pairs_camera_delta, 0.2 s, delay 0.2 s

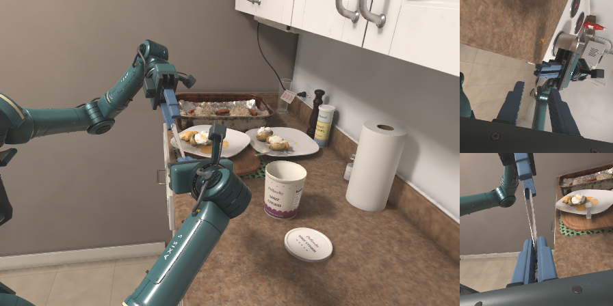R -92 20 694, -41 -20 89, 91 -10 40, 5. L -129 -77 761, 32 84 -45, 31 -54 -78, 34. Camera 1447, 5 -90 -44

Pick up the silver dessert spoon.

R: position x=+0 y=+0 z=+0 grip=-5 | L: position x=+6 y=+14 z=-8 rotation rx=+0.0 ry=-0.1 rz=-0.1
